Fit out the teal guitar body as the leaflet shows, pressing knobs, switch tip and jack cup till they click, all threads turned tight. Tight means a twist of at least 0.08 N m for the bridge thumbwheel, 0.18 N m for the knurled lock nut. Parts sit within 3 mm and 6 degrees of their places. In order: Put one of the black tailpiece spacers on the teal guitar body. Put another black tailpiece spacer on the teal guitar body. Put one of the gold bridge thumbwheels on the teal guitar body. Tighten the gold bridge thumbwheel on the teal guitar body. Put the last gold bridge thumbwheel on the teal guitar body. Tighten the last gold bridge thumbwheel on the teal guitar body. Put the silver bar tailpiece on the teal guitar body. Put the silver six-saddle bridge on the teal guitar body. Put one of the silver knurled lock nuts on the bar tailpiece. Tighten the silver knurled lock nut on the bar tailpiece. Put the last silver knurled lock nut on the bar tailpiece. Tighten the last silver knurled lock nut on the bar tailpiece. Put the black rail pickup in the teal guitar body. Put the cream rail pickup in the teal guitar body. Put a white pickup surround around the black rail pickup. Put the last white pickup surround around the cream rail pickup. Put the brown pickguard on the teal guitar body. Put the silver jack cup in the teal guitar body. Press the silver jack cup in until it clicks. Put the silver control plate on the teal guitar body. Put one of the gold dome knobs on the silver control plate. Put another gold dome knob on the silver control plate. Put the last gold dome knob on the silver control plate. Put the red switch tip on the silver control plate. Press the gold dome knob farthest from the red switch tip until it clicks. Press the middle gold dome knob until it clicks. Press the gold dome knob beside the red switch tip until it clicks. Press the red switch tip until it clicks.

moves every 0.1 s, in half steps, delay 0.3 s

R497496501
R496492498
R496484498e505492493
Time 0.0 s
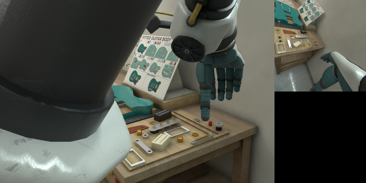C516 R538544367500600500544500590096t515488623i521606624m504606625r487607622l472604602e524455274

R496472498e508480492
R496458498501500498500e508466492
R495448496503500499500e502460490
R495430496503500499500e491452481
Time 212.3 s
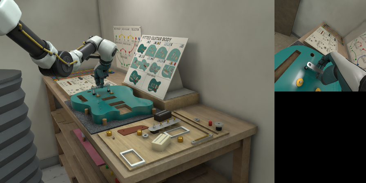C516 R450582560496600499454499589012t515534624i524561625m506561625r490542556l478542551e426535471

R496506498
R496506498
R498506499
R498506499
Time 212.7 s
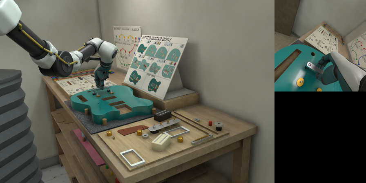C516 R450585560496600499454499589012t515534624i524561625m506561625r490542556l478542551e426535471

R499506497
R496504498m499490497r500501499
hold
hold
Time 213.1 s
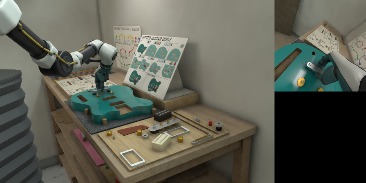C516 R450587560496600499454499589012t515534624i524561625m506561625r490542556l478542551e426535471

hold
Rt501511497i499494498m500495498
Rt500501500i500500501m501500500
Rt500498500i500502500m500502500
Rt500496500i500504500m500504500
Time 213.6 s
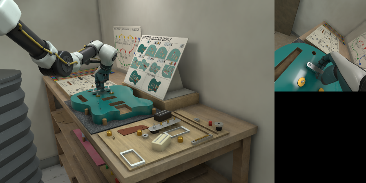C516 R450587560497600500454499589014t515533624i524561626m506562625r490543555l478542551e426535471

hold
hold
Rr500498504l500498504
Rt500499500r500499503l500499503
R499486497i499500500r500498507l501498506
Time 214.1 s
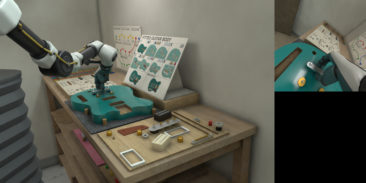C516 R450588560496600499454499589021t515529624i524565626m506565625r490543555l478542551e426535471

R499468497r500499504l500500503
R509462484500510500500l500500503
R524472465500524500500r500500502l500500502
R539484447500536500500
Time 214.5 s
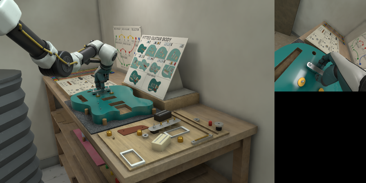C516 R450586560497600500454499589022t515528624i524565626m506566625r490541561l478540555e426535471

R542490444501538498500r500500502
R542492444500538500500r500500502l501500501
R540494443500540500500r500500502
R541494446500540500500
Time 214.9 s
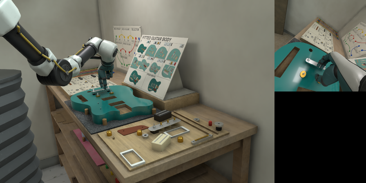C516 R457581551497600501474499597022t515528624i523565626m506566625r490540564l478540558e426544461

R539496445498540499500l500499501
R541496446498538499500
R541496446498538499500
R542496444501540498500
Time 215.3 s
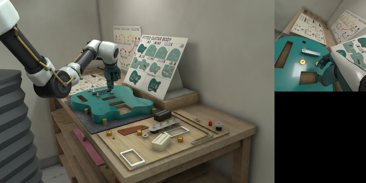C516 R465581541497600502499498600022t515528624i523565626m506566625r490540566l479540559e427549452

R542496444501540498500
R540496443498538499500
R541496446498540499500
R541496446498540499500
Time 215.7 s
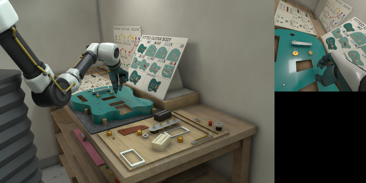C516 R475581530498600502528498596022t515528624i523565626m506566625r490540566l479539560e429553442

R542498444498540499500
R541498446500538500500
R541498446500538500500
R541496446498540499500
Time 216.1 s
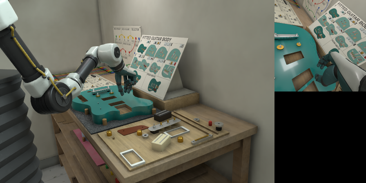C516 R484581518499600502554499584022t515528624i523565626m506566625r490540566l479539560e432555433

R539498445498540499500
R541498446499540497500
R542498444498540499500
R541498446500538500500
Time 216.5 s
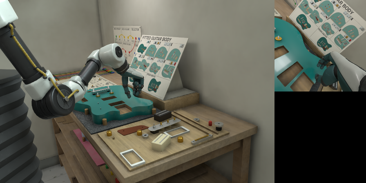C516 R493581507499600502576500565022t515528624i523565626m506566625r490540566l479539560e436555425

R542498444500540500500
R541500446498540499500
R543500447498540499500
R541500446498538499500
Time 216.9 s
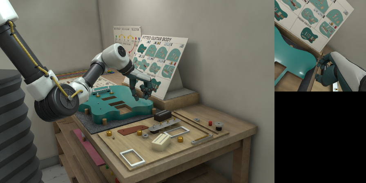C516 R503581495500600502591499542022t515528624i523565626m506566625r490540566l479539560e441554417

R541500446498538499500
R541500446500540500500
R543500447500540500500
R541500446498540499500
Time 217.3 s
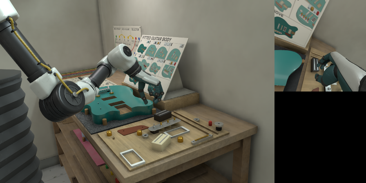C516 R513582483500600501599499511022t515528624i523565626m506566625r490540566l479539560e448551411

R541502446498540499500
R541502446500540500500
R541502446499538502500
R543502447497538501500
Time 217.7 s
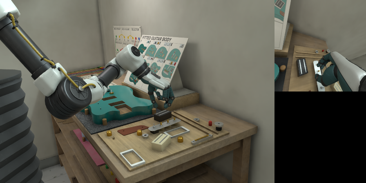C516 R523583471501600501598499481022t515528624i523565626m506566625r490540566l479539560e454547408

R543504447498540499500
R541506446498540499500
R541506446500540500500
R541506446500540500500
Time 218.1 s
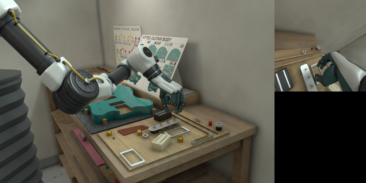C516 R532584460500600500589500454022t515528624i523565626m506566625r490540566l479539560e459542407

R542510444500540500500
R541514446498538499500
R541518446498538499500
R539524452500536500500
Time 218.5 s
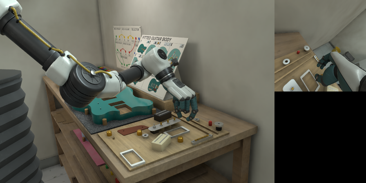C516 R541586448500600500572500431022t515528624i523565626m506566625r490540566l479539560e464538409

R530532461500528500500
R515530476498518499500
R502514490
R498500499
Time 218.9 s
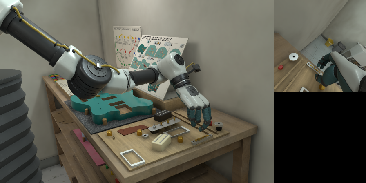C516 R550592438499600500553501415022t515528624i523565626m506566625r490540566l479539560e467535417

hold
hold
hold
hold
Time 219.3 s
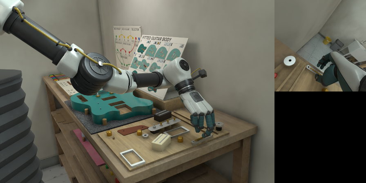C516 R551595437500600499550500413022t515528624i523565626m506566625r490540566l479539560e467535420

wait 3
R497508497500502500500t501503499i500498499m500498499
R499520497t501510497i500495498m500495498r500500498l500500498
R498522499502502501500t501504499i500498499m500498499r499500500l501500500
R496518500t501510498i499495499m500496499r500500498l500500498
Rt501514495i499493498m500493497r500500497l501500497
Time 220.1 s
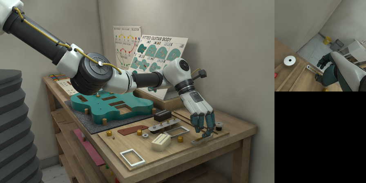C516 R551596437500600499549500413021t515529624i523565625m506565625r490540566l479539560e467535420

R496500498t501513496m500494498l501500497
Rt500506498i500496499m500496499r500500497l501501497
Rt500498502i500499501m500500501r500500497
Rt500496502i500502501m500502501l500501498
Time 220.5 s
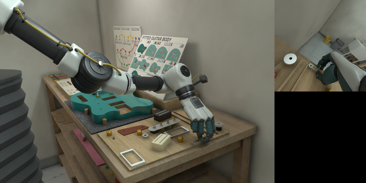C516 R551600437499600500549500413007t516538622i523560624m506560623r490540563l479539557e467535423

Rt500497502i500500501m500500501r500501498
Rl500501499
Rt500494502i500502501m500502501
Rt500496501i500499500m500500501r499501500l500500501
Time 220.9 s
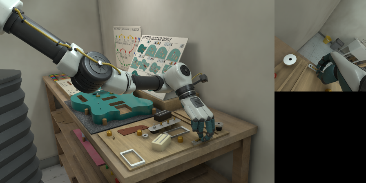C516 R551599437500600500549500413004t516540622i523559624m506559624r490540560l479540554e467535423

Rt500493502i500502500m500502501r500500501
Rt499489502i501504500m500503500r500499507l501498506
Rt499487503m500503500l501498506
Rt499487503l500499504
